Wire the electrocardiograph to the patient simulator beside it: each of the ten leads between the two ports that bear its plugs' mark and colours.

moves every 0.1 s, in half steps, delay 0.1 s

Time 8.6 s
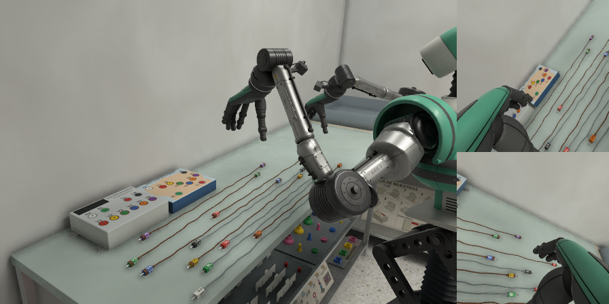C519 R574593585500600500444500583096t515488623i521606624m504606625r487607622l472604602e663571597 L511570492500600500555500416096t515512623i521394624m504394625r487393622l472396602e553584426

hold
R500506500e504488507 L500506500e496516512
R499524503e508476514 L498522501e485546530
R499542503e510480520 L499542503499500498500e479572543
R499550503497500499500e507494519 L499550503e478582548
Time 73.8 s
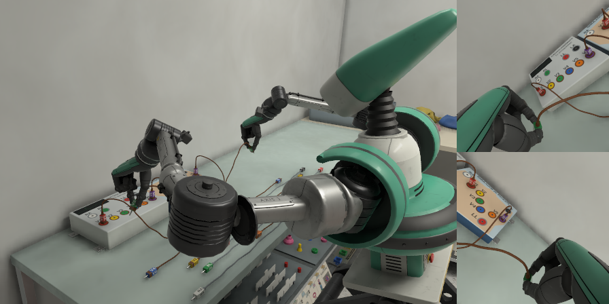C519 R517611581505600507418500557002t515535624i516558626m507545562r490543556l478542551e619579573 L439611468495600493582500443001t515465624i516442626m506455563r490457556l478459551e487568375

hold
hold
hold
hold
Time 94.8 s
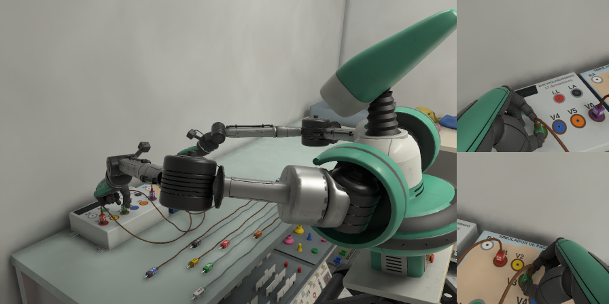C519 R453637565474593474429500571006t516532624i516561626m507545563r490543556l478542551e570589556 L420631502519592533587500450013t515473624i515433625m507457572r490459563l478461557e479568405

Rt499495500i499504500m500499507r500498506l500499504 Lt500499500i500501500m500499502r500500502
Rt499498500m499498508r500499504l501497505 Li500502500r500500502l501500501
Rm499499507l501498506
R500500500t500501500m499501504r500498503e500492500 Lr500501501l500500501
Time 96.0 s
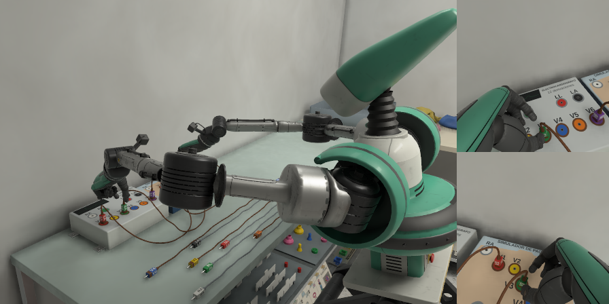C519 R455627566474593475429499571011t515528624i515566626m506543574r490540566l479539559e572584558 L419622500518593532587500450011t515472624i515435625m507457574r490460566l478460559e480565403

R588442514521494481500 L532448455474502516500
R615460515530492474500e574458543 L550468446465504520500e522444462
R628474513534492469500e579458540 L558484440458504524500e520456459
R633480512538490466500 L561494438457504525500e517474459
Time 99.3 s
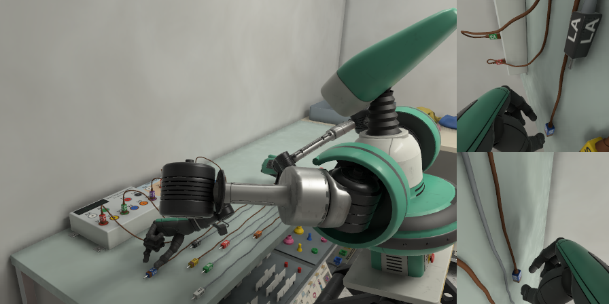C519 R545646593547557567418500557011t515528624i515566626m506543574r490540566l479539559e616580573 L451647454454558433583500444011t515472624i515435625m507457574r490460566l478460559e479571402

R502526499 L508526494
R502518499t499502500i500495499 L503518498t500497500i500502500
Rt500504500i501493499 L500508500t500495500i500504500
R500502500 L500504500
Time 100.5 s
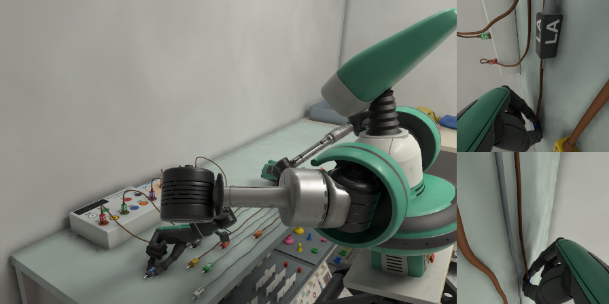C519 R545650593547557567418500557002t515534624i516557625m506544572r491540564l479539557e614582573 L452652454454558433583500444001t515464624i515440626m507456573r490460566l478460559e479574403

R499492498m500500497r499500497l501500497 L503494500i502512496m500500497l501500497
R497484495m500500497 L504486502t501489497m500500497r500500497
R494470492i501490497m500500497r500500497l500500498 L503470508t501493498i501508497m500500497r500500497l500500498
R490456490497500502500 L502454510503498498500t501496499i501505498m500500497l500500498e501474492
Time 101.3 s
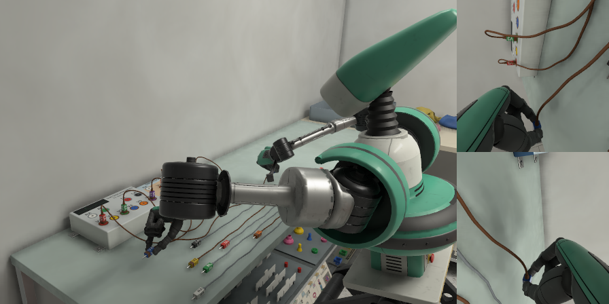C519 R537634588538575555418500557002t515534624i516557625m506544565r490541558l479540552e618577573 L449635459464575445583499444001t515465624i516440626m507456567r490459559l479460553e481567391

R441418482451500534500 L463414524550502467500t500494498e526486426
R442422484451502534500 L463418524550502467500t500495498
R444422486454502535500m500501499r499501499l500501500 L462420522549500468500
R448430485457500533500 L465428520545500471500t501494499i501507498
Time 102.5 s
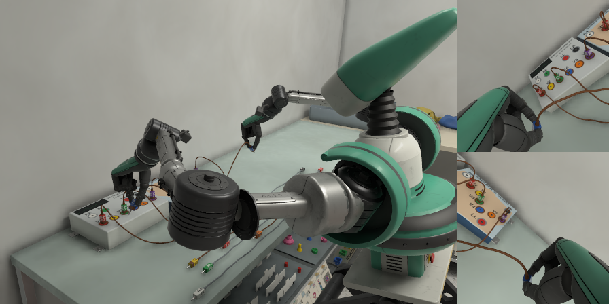C519 R517610581505600507418500557002t515534624i516557625m507545563r490542556l478542551e620571572 L438611468496600494582500443001t515465624i516440626m507456567r490459560l478459554e488565376

hold
hold
hold
hold
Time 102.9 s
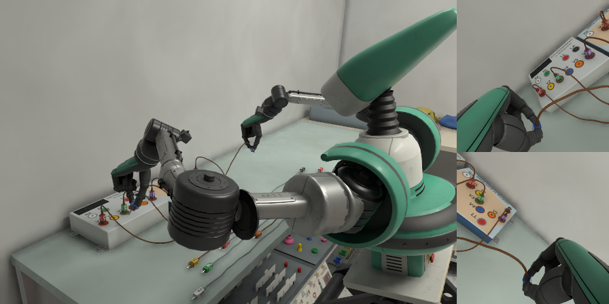C519 R517610581505600507418500557002t515534624i516557625m507545563r490542556l478542551e620571572 L439611468496600494582500443001t515465624i516440626m507456567r490459560l478459554e488565376

R487500492497500510500 L500498507509504499500
R471500483492500523500 L499498520522510500500
R444500469485500542500 L498500538539518497500
R423500456479500561500 L498500553555524495500
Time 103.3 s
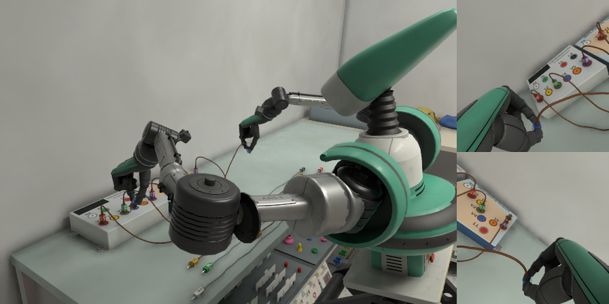C519 R511610577490599502419491557002t515534624i516557625m507545563r490542556l478542551e621573573 L439611473497600508578508438001t515465624i516440626m507456567r490459560l478459554e488567373

R407502448474498572500e506526501 L495500562565528496500t501493498i501507498
R404504447474498574500 L494500565568530496500t501492498m500499499r500499499l501500499
R412504452477498565500 L494500561562526498500t501491497i501509497m500499498r500499498l501500498
R424506458482498554500 L489500554552520498500t502490497i502510497m500499498l501499498
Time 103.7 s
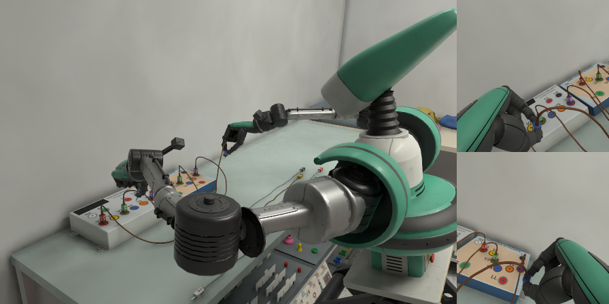C519 R490611566446583485429464561002t515534624i516557625m507545563r490542556l478542551e619580573 L438610488506586550566534433001t515464624i516440626m507455566r490458559l478459553e489574371

R427508466486498546500 L486502554543518499500t502489497i502512496m500500498r500499498l500499498
R414520482489498532500 L471514567530512498500m500500498r500499498
R399532502490500514500 L455530583515504494500
R414540516484500491500e411490491 L454538571496502481500i502511496
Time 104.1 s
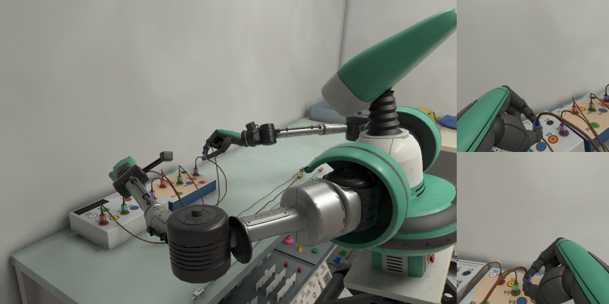C519 R472614562429567477437455564002t515534624i516557625m507545563r490542556l478542551e606591571 L433612502513573567561547436001t515464624i516441626m507455563r490457557l478458551e484583382

R445546519477500470500e425444494 L463540545480500468500
R470542523472502461500e435426491 L471538525472500461500
R478542520472502456500e434448483 L477542519470500457500
R479550522472502456500e431486478 L479552515470500457500
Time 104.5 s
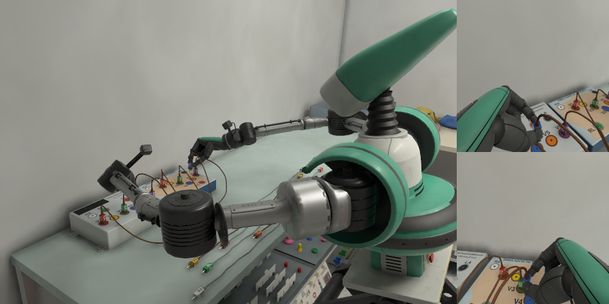C519 R464623565444575466431479569002t515534624i516557625m507545563r490542556l478542551e595582570 L427620508530577556569523431001t515464625i516441625m507455563r490457556l478458551e480583395

R482542510478500469500e450510481 L484542511478500472500t501488496i501511496
R492528503488500486500 L492528506489500488500t501489497i501510497
R500508500 L498508501496498498500t501493498i501506498
R504500499 Lt501494498i501505498m500500501r500500501
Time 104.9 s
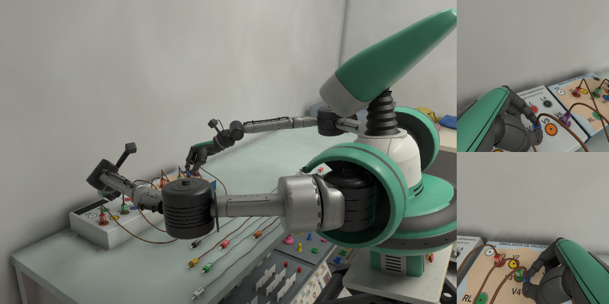C519 R462631567458579456429501570002t515534624i516557625m507545563r490542556l478542551e585582566 L425628510544577546571501429001t515464625i516441625m507455563r490457556l478458551e479583410

Lm500500502r500501502l501501501
R500502500 Lm499501503l501501502
hold
hold
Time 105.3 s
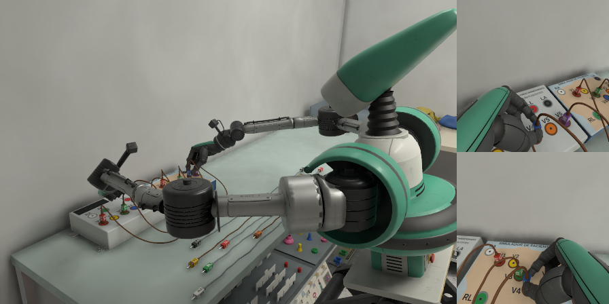C519 R462631567458580457429501571002t515534624i516557625m507545563r490542556l478542551e585582566 L425628510544577546571501430001t515464624i516440625m506456565r490458558l479459553e479583410

hold
R499502498500500497500 L502504499496500498500
R499504498500500493500 L501508502492500499500
R499506498 L501510502492500499500
R500506500500500497500 L500510500t501493498i501507498m500500501r500500501
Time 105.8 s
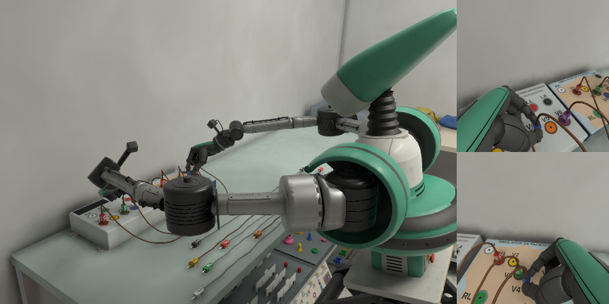C519 R462631566460581457429503571002t515534624i516557625m507545563r490542556l478542551e584581566 L425629510544579542571498430001t515464624i516440625m506456565r490458559l479459553e479582411

R500508500 L499508498t501492498i501508498
R500508500 L499508498t501493498i501507498
R500508500 L499510498t501492498i501508498r500500499
R498508501502500499500 L500510500498500501500t501491498i501509498m500499500l500500499
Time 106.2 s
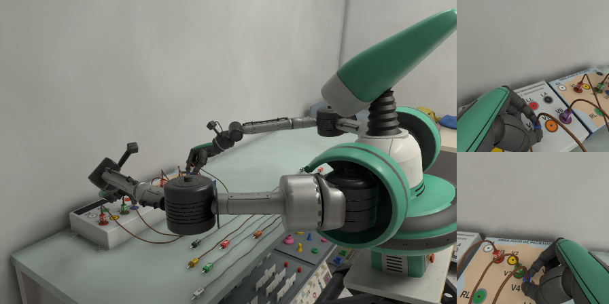C519 R462633567460581457429503571002t515534624i516557625m507545563r490542556l478542551e584582566 L425630510544579542571498430001t515464624i516440625m506456565r490458559l479459553e479583412

R497504500510500490500 L501506502490500510500t501490497i501510497m500499499r500499498
R495500496518498480500 L502504503479502519500t501489496i501511496m500499498r500499498l500499498
R494498495523498477500 L502502503474502526500t501488496i502513496
R495498496521500478500 L505500504474500526500i502512496r500499498e499456508
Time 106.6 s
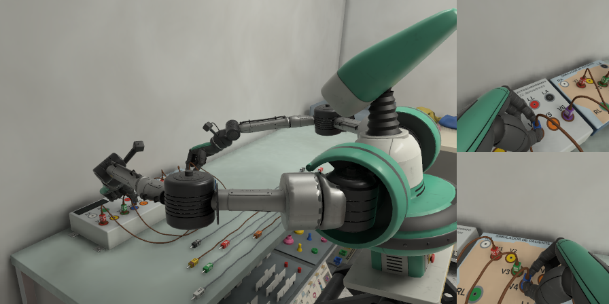C519 R462633566470589466429503570002t515534624i516557625m507545563r490542556l478542551e579579564 L425631510535588532571498429001t515464624i516441625m506455563r490457557l478458552e479578412

R499498498514500485500 L504500502483500517500
Lt501489497i501511497
Lt501492498i501507498
Lt501491497i501509497
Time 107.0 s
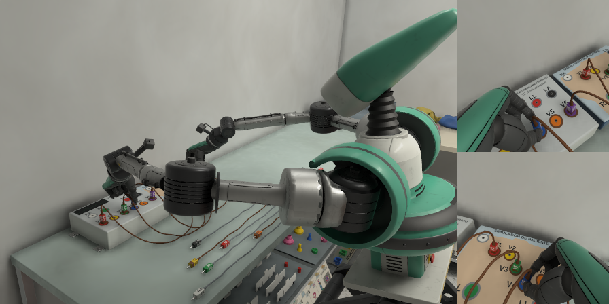C519 R462633566475593471429503571002t515534624i516557625m507545563r490542556l478542551e577577562 L425631510528593525571498430001t515464624i516441626m506455563r490457556l478458551e479574413

Lt501490497i502510497
Lt501488496i502511496
R500500500 Li502512496
Lt502487496
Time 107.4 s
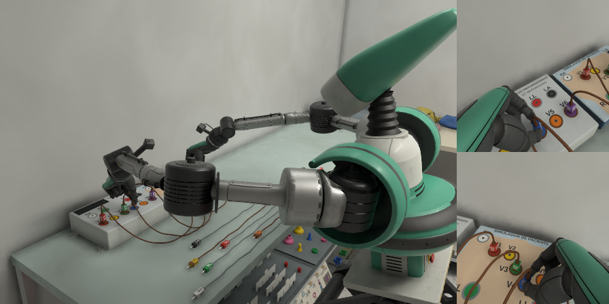C519 R462633566475593471429503571002t515534624i516557625m507545563r490542556l478542551e577577562 L425631510528593525571498430001t515464624i516441626m506455563r490457556l478458551e479574413

Lt501491497i501509497
Lt501494498i501506498r500500501
Lm500500502r500501502l501501501
Ll501501502
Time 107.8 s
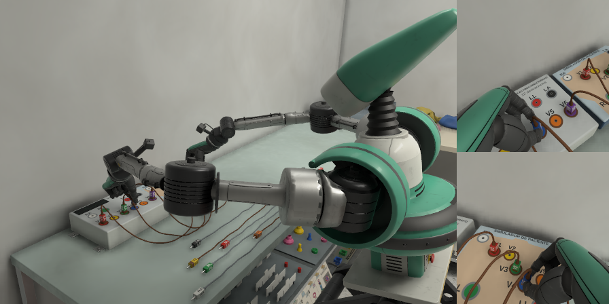C519 R462633566475593471429503571002t515534624i516557625m507545563r490542556l478542551e577577562 L425631510528593525571498430002t515465624i516441625m506455563r490457557l478458551e479574413

Rt502516495i503484494m500500501r500501500 Lt501490498i501509498m500501503r500501502
Rt503526490i505475488r500500501 Lt501486496i502513496m500501501l500500501
Rt504531486i506470484 Lt502481494i503518494r499500499l500499499
L501502502t502478492i503521491m500499498
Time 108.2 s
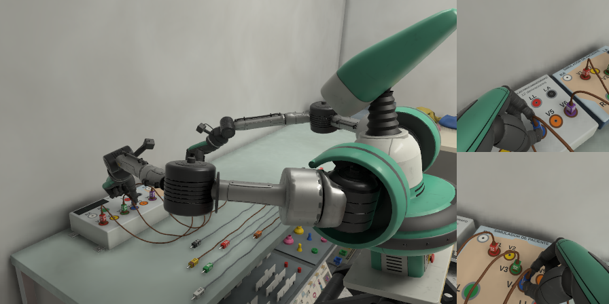C519 R462633566475593471429503571001t515535624i516557625m507545563r490542557l478542551e577577562 L425631510528593525571498430000t515464625i516441626m506456565r490458559l479459553e479574413

R500502500i506470484r500501499 L501504502t503475490i504524489r500499498
R500506500m500500499 L500508500t503472488i505527487m500499498l500500499
R500510500t504530486i506469484 L500512500t504469485i506530485r500499499
R500514500 L500518500t504467484i506531484
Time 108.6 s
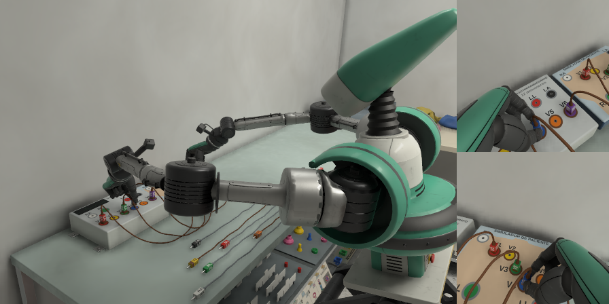C519 R462634566475593472429503571000t515535624i516557625m507545563r490543556l478542551e577578562 L426631510528593525571498430000t515463624i517442626m507455563r490457557l478458551e479575413

R500518500 L498522501
Lr500500499
hold
hold
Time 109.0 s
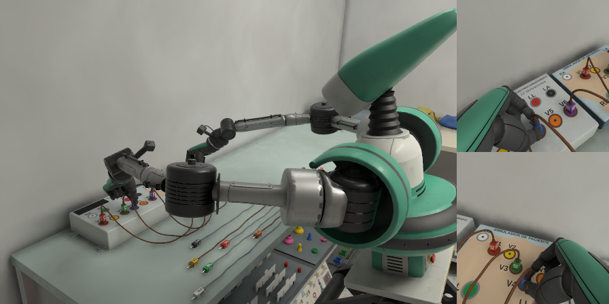C519 R462635566475593472429502571000t515535624i516557625m507545562r490543556l478542551e577578562 L426632510528593526571498430000t515463624i516442626m507455563r490457556l478459551e479576414

hold
Rt505534483i507466480 Lt505465482i506535481
Rt505535483i507465480 L499514498t505464481i507535480
R500514500 L499516498
R500516500 L499520498i507536480
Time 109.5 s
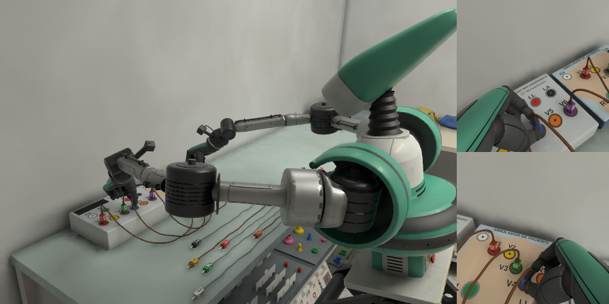C519 R462635566475593472429502571000t515535624i516557625m507545562r490543556l478542551e577578562 L426632510528593526571498430000t515463624i516442626m507455563r490457556l478459551e479576413

R500520500 L499524498
R500524500 L498528497
R499528498 L498532497
R500532500e496502498 L498534497
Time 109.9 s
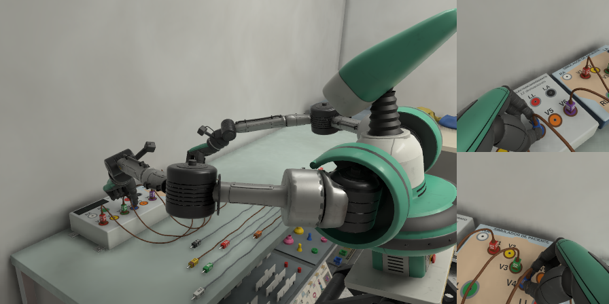C519 R462636566474592472429502571000t515536624i516557625m507545562r490543556l478542551e577579562 L426633510527593526571499430000t515462624i516442626m507455563r490457556l478459551e479576413

R500528500e497500500 L498538497
R500528500
hold
hold
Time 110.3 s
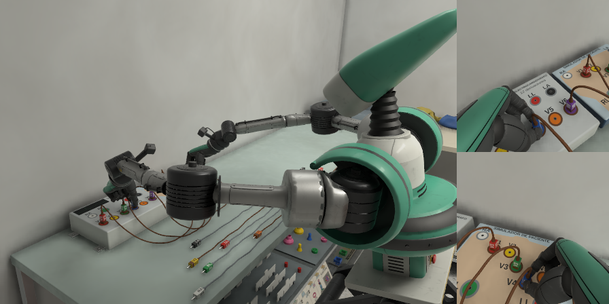C519 R462636566474592472429501571000t516536624i516557625m507545562r490543556l478542551e577578562 L426634510527593526571499430000t515462624i516441626m507455562r490457555l478459551e479577413

R500516500 L499518498
R500506500 L499508498i507536480
R500506500t503525489i505473487m500500502r500499502l500499501 L499506498t503474488i505527487m500500502r500501502l500501501
R500504500t501508497i501493496m500499507r500499504l501497503 Lt501493497i501509496m500501507r500502506l501501503
Rt500494500i499507499m500500507r500497507l501498507 Lt500507500i499495499m499501507r500501507l501502507
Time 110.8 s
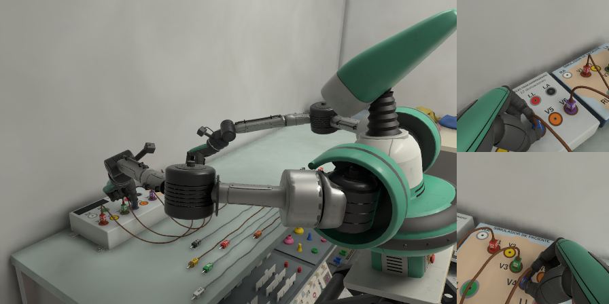C519 R462636566475593472429502571000t515536624i516557625m507545563r490542557l478541552e577578562 L426633510527593525571498430000t515463624i516441626m507455563r490458556l478459551e478576413

Rt500492501i499508500m500499509r500498508 Lt500510500i499493499m499501510r500502509l501501505
R500504500t500492501i499508501r500499507 Lt500510500i499493500m499500508r500501508
Rt500495501i499505501r500501505l500500502 Lt500506501m500501507r500501507l500500502
Rt500499500i500501500m499500502r500501504 Lt501501500i500499500m500500504
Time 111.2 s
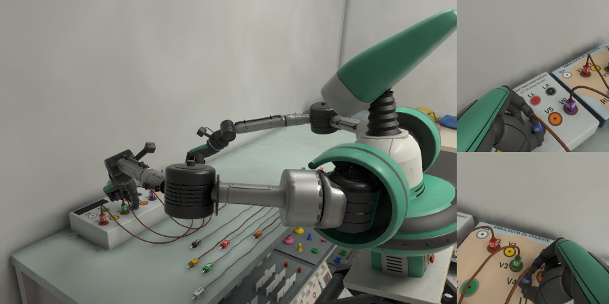C519 R463636566475593472429503571011t515528624i515565625m507544573r490540566l479539558e577578562 L426633510527593525571498430012t514472624i515434625m506456574r490460564l479460557e479576413

Rl500500501 Li500501500m500500503r499499504l500500502
Lm500500501r499499504
L499506498t500499500
R498500501r500500499
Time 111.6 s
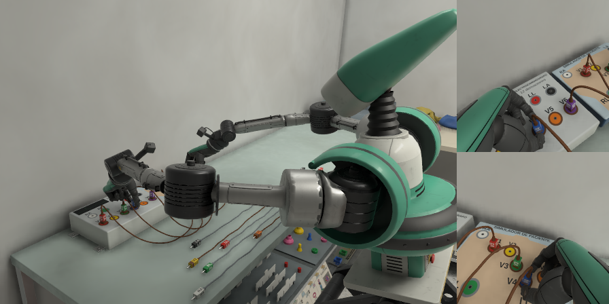C519 R462636566475593472429503571012t515528624i515565625m506544575r490541568l478539559e577578562 L426633510527593525571498430012t515472624i515434625m506456577r490460567l478461559e479576413

R498498501 L499504498m500501499
R501488502 L496494498r500499502
R503474505r500500499 L494478495m500501498
R509450509502500499500 L491452491e501476494
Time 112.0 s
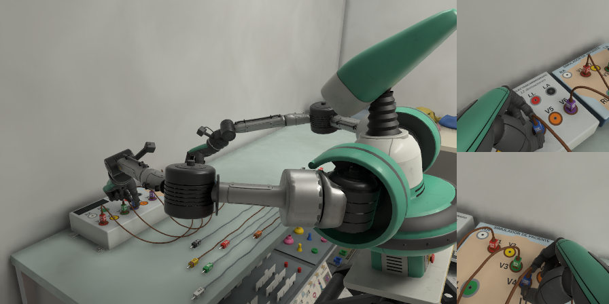C519 R463635566475593472429503571012t515528624i515565625m506544575r490540568l478539559e578577563 L425632510528593525571498430011t515472624i515435625m506457577r490460567l478460559e479575413

R519430513503500498500r500500499 L494430485498500501500r501500501
R550428523512496489500 L510428469488498511500m500500498r500500499
R585442534523494481500 L529444451475496520500m500499499r500500498
R609460541535492473500e570452524 L544462440468494527500
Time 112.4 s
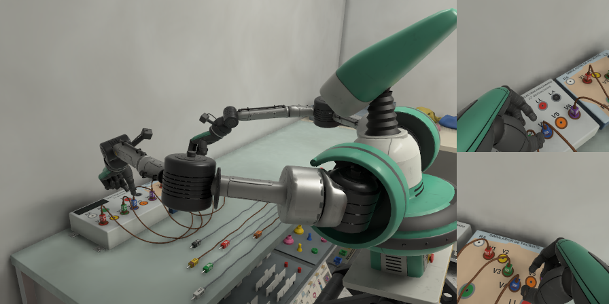C519 R470622571480595477428502570012t515528624i515565625m506544575r490540567l478539559e585570566 L425620505523595520572497431011t515472624i515435625m506457575r490459568l478460559e479565406

R623476543539490468500 L552478434461492532500r500500498
R629484544539490465500 L557486431460492533500e522438458
R630488546541490464500 L557488431458492534500e523444467
R628486547542490466500 L557490431458492534500e518464473
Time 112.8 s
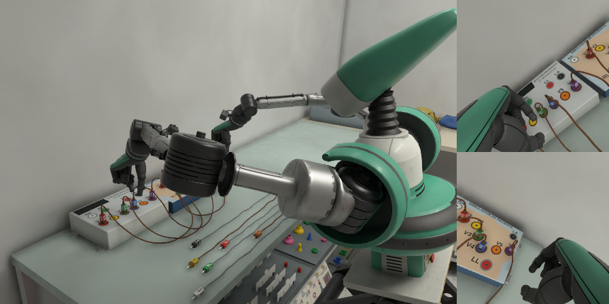C519 R495617581501600504424498565012t515528624i515565625m506544575r490540567l478539559e602563570 L435616490500600495576496435011t515472624i515435625m506456574r490459566l478460559e484553396

R628486547542490466500 L555490432458492534500e511482478
R629488544542492466500 L556492429457492533500e508486487
R629488544541492464500 L554492431457492533500e505490494
R626490544539490465500 L553492433459492531500e503494500
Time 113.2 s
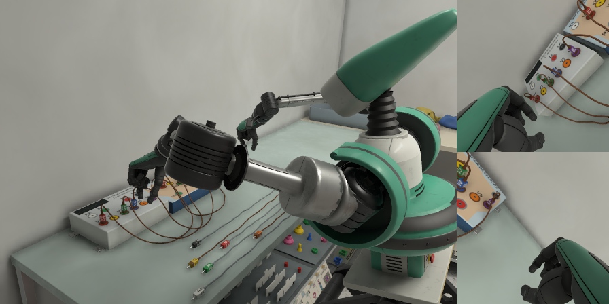C519 R522613592522591534420497560012t515528624i515565625m506544575r490540567l478539559e619562571 L445613475478591466580498441011t515472624i515435625m506456574r490459566l478460559e486550392

R617494542536492468500 L550494438462492529500e503490508
R589494533529494475500 L538494454470494523500e504484512
R558496520520496483500 L524498468479496515500
R529498509510498490500 L513502484
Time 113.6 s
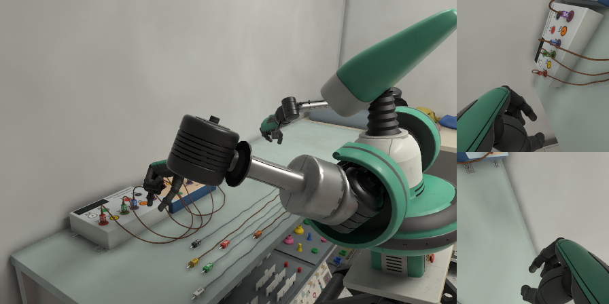C519 R544611601535576555416499555012t515528624i515565625m506544575r490540567l478539559e633566570 L454611463463576446583501444011t515472624i515435625m506456574r490459566l478460559e487548393

hold
hold
L500500500498500501500
L500498500
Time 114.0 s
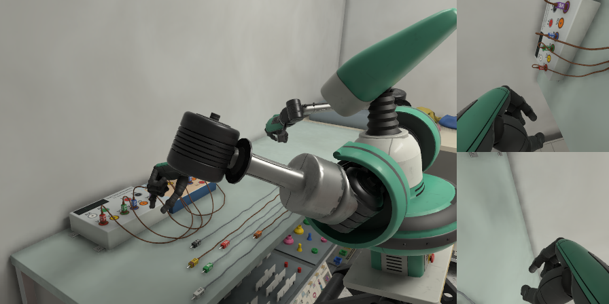C519 R546610602537573557416500554012t515528624i515565625m506544575r490540567l478539559e634567570 L454611461463574444583500445011t515472624i515435625m506456574r490459566l478460559e486548394

hold
hold
B494495500
B485487500
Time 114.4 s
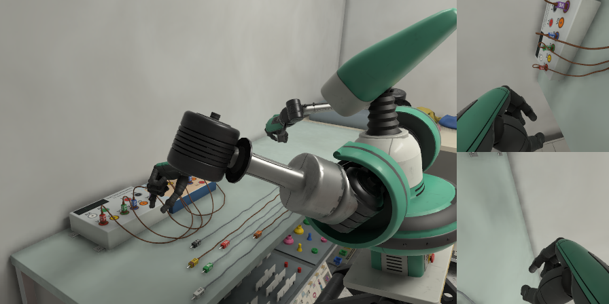C519 R546611602537573557416500554012t515528624i515565625m506544575r490540567l478539559e634567570 L454611461462573443583500445011t515472624i515435625m506456574r490459566l478460559e487547394

B475479499
L513492501 B469474499
B467472499
B470475499
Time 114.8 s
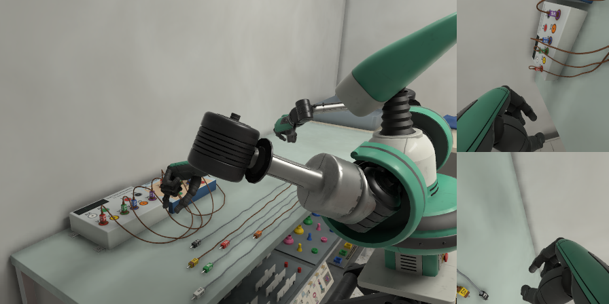C519 R560610603537573557416500555012t515528624i515565625m506544575r490540567l478539559e650567571 L468611463462573443583500445011t515472624i515435625m506456574r490459566l478460559e502547395

B478482499
B489491500
hold
hold
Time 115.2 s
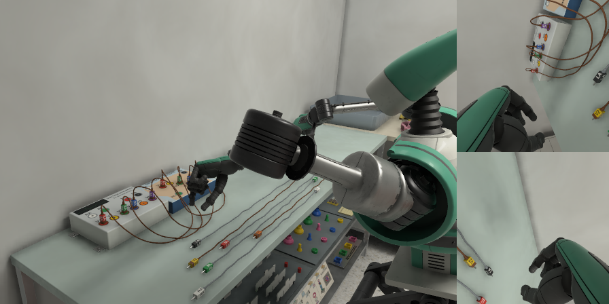C519 R572610604537573557416500555012t515528624i515565625m506544575r490540567l478539559e658567572 L479610464462573443583501444011t515472624i515435625m506456574r490459566l478460559e510547396

hold
hold
hold
hold
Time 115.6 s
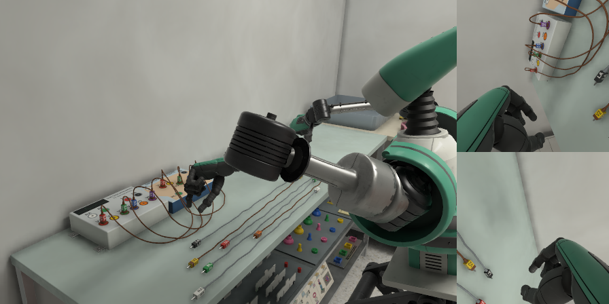C519 R570611604537573557416500555012t515528624i515565625m506544575r490540567l478539559e657567572 L478611464462573443583500445011t515472624i515435625m506456574r490459566l478460559e510547396

hold
hold
hold
hold
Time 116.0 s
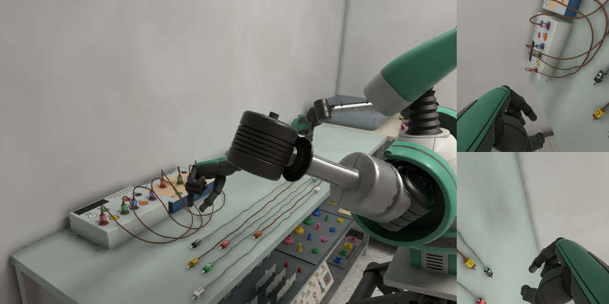C519 R570611604538573557416500555012t515528624i515565625m506544575r490540567l478539559e657567572 L478611464462573443583500445011t515472624i515435625m506456574r490459566l478460559e510548396

R500516500503500498500 L500516500497500502500
R498540501507500495500 L500540503493500505500
R497576502510500493500 L498578504490500507500
R497602502516500491500 L498606504485498510500
